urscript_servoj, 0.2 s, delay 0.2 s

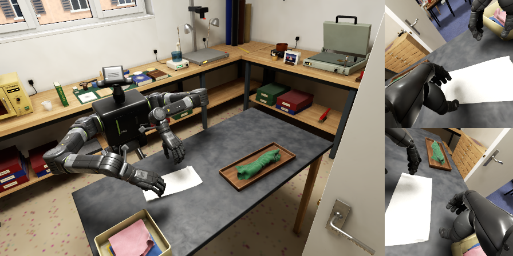R joints 108 34 -86 68 115 -66 -17, 624 -121 105, -13 15 -98, 61 79 4, 48, tips 15 16 124, 21 78 125, 4 78 125, -13 79 121, -28 80 109. L joints 115 27 -88 110 66 -90 91, 519 38 104, 5 -7 -100, -99 -13 -4, 51, tips 15 -14 124, 21 -80 125, 4 -80 125, -13 -80 121, -27 -82 109. Torso joints 179. Base. Camera 1292 -344 823, -70 47 -54, 59 80 -8
servoj([1.8922, 0.6007, -1.5086, 1.1885, 2.0151, -1.1481, -0.2992]) # right
rq_move(129) # right
set_thumb([0.015, 0.016, 0.124]) # right
set_index([0.021, 0.078, 0.125]) # right
set_middle([0.004, 0.078, 0.125]) # right
set_ring([-0.013, 0.079, 0.121]) # right
set_little([-0.028, 0.080, 0.109]) # right
servoj([2.0056, 0.4636, -1.5356, 1.9127, 1.1596, -1.5710, 1.5925]) # left
rq_move(120) # left
set_thumb([0.015, -0.014, 0.124]) # left
set_index([0.021, -0.080, 0.125]) # left
set_middle([0.004, -0.080, 0.125]) # left
set_ring([-0.013, -0.080, 0.121]) # left
set_little([-0.027, -0.082, 0.109]) # left
set_torso([0.179])
set_base([0.000, 0.000, 0.0000])

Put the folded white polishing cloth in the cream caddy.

servoj([1.8852, 0.5694, -1.5083, 1.1155, 2.0760, -1.1913, -0.4192]) # right
set_ring([-0.013, 0.078, 0.121]) # right
servoj([2.0230, 0.3339, -1.5836, 1.8410, 1.1756, -1.7328, 1.8846]) # left
rq_move(122) # left
